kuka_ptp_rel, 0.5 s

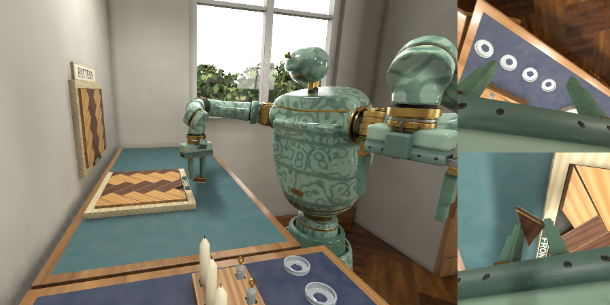R joints 111 40 -98 104 -117 102 -58, 517 -177 81, -1 0 -100, 100 -1 -1, 33. L joints 120 73 -86 94 152 -142 78, 482 456 213, -1 0 -100, 0 100 0, 110. Torso joints 211. Base. Camera 949 612 378, -57 -79 -23, -81 58 3

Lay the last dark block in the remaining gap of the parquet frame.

R: PTP_REL {A1 -2.49, A2 -0.53, A3 0.05, A4 -11.64, A5 -0.88, A6 -0.73, A7 6.37}
R: GRIP(23.4)
L: PTP_REL {A1 0.02, A2 0.05, A3 0.00, A4 0.05, A5 0.01, A6 -0.01, A7 0.01}
